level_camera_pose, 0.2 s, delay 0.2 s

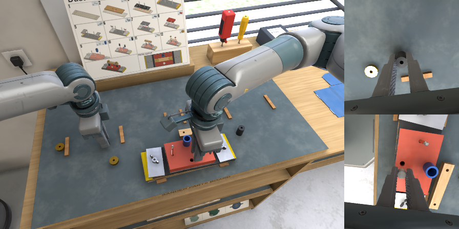R 70 538 273, 0 100 0, -23 0 97, 16. L -219 586 344, 0 100 0, -23 0 97, 20. Base. Camera 632, 0 79 61, 100 0 0
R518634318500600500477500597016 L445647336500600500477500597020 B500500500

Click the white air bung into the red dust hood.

R515636318500600500477500597008 L445647336500600500477500597010
